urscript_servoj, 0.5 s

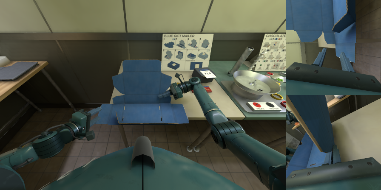R joints 42 15 -16 52 89 -93 104, 546 -107 59, -9 92 -39, 98 1 -22, 2. L joints -14 70 -26 138 -10 -36 151, 394 221 88, 83 -32 -45, -38 27 -89, 45. Torso joints 405. Base. Head 0 46. Camera 109 0 515, 70 0 -72, 0 -100 0
servoj([0.7334, 0.2660, -0.2806, 0.9113, 1.5555, -1.6288, 1.8184]) # right
rq_move(250) # right
servoj([-0.2521, 1.2236, -0.4508, 2.4153, -0.1806, -0.6254, 2.6319]) # left
rq_move(151) # left
set_torso([0.405])
set_base([0.000, 0.000, 0.0000])
set_head([-0.0005, 0.7978])

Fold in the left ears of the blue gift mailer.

servoj([0.7313, 0.2654, -0.2839, 0.9058, 1.5473, -1.6225, 1.8079]) # right
rq_move(255) # right
servoj([0.4045, 1.1045, -0.6821, 2.1703, 0.8243, -0.9371, 2.2546]) # left
rq_move(135) # left
set_base([0.000, 0.000, 0.0002])
